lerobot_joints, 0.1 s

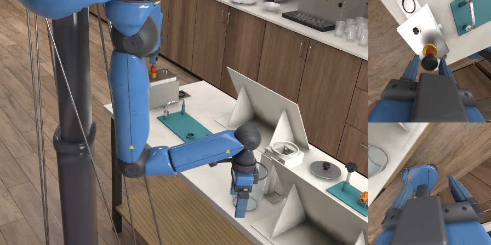R joints 0 -6 118 0 -113 0, 390 -213 193, 0 0 -100, 0 -100 0, 94. L joints 87 36 69 0 -104 -95, 106 774 235, 0 0 -100, -13 -99 0, 52. Torso joints 827. Base. Camera 151 -1296 1067, 5 87 -49, 100 -2 6
{"right_j1.pos": -0.2, "right_j2.pos": -5.5, "right_j3.pos": 118.5, "right_j4.pos": 0.1, "right_j5.pos": -112.8, "right_j6.pos": 0.1, "right_grip.pos": 100, "left_j1.pos": 87.4, "left_j2.pos": 35.6, "left_j3.pos": 68.6, "left_j4.pos": 0.1, "left_j5.pos": -104.2, "left_j6.pos": -94.8, "left_grip.pos": 56, "t1.pos": 827.0, "forward.pos": 0.0, "left.pos": 0.0, "turn_left.pos": 0.0}

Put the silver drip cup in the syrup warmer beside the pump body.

{"right_j1.pos": -0.2, "right_j2.pos": -5.5, "right_j3.pos": 118.4, "right_j4.pos": 0.1, "right_j5.pos": -112.8, "right_j6.pos": 0.1, "right_grip.pos": 100, "left_j1.pos": 87.4, "left_j2.pos": 35.8, "left_j3.pos": 69.1, "left_j4.pos": 0.1, "left_j5.pos": -104.9, "left_j6.pos": -94.8, "left_grip.pos": 56, "t1.pos": 827.2, "forward.pos": 0.1, "left.pos": -0.2, "turn_left.pos": 0.0}
